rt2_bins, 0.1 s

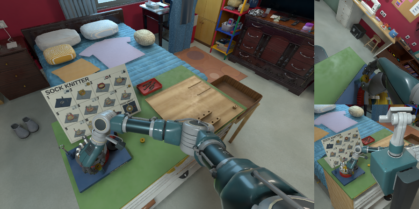R 446 115 98, 1 0 -100, -48 88 0, 18, tips 15 30 124, 24 63 125, 6 63 125, -10 39 60, -21 39 54. Base. Head -20 47. Camera 129 -29 745, 64 -23 -73, -34 -94 0

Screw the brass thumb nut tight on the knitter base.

0 128 129 128 128 128 91 246 128 130 128 128 128 128 127 127 128 128 129 127 128 128 128 128 128 128 128 128
